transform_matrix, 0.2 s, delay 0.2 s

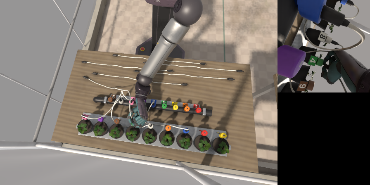R 782 -91 116, 74 -62 -27, 66 75 10, 0, tips 12 36 109, 20 53 107, 6 45 63, -10 42 58, -22 41 53. Base. Camera 866 17 909, -30 -11 -95, -15 99 -7
matrix: -0.145 0.659 0.738 0.782 0.251 0.746 -0.617 -0.091 -0.957 0.096 -0.273 0.116; gripper: 0.000; thumb: 0.012 0.036 0.109; index: 0.020 0.053 0.107; middle: 0.006 0.045 0.063; ring: -0.010 0.042 0.058; little: -0.022 0.041 0.053
base: 0.000 0.000 0.000

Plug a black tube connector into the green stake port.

matrix: -0.146 0.657 0.740 0.779 0.250 0.748 -0.615 -0.087 -0.957 0.095 -0.274 0.114; gripper: 0.014; thumb: 0.019 0.027 0.107; index: 0.017 0.069 0.108; middle: 0.006 0.043 0.074; ring: -0.010 0.041 0.064; little: -0.021 0.039 0.059
base: 0.000 0.000 0.001
